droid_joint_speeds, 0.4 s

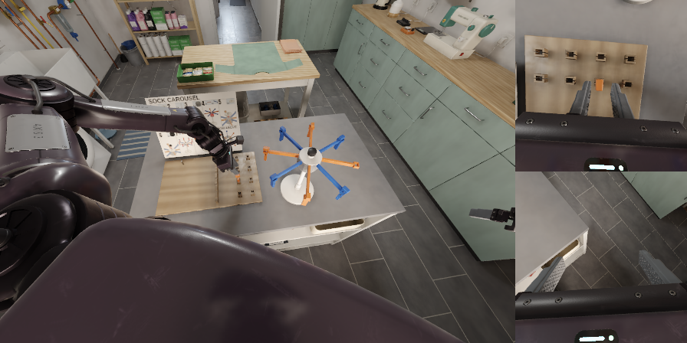R joints 27 119 -32 129 -51 -9 123, 431 -465 1224, 51 -23 -83, -12 -97 20, 110. L joints 94 65 -124 104 -42 2 66, 465 264 997, 16 -29 -94, -87 -49 0, 29. Torso joints 913. Base. Head 22 57. Camera 120 26 1610, 50 20 -84, 37 -93 0

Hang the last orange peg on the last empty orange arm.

[0.00, 0.00, 0.01, 0.00, 0.00, 0.00, 0.00, 0.00, -0.04, 0.01, 0.00, -0.04, 0.05, 0.02, -0.01, 0.74, 0.000, 0.000, 0.000, 0.000, 0.00, 0.00]
